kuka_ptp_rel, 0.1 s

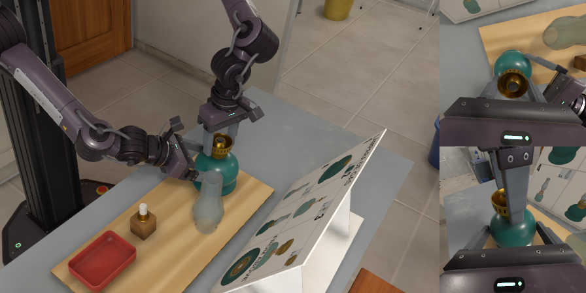R joints 8 -8 -4 52 -43 -13 -28, 505 74 79, 44 77 -46, 87 -50 0, 102. L joints 49 15 -61 57 -78 -41 104, 515 94 130, 0 0 -100, -23 -97 0, 58. Torso joints 943. Base. Camera 940 -553 784, -42 64 -65, 78 62 11

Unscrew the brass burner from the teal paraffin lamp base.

R: PTP_REL {A1 -0.02, A2 -0.01, A3 0.00, A4 0.06, A5 0.00, A6 -0.03, A7 0.02}
R: GRIP(93.7)
L: PTP_REL {A1 -0.64, A2 -0.62, A3 1.94, A4 -0.79, A5 -0.64, A6 -1.35, A7 8.10}
L: GRIP(45.4)
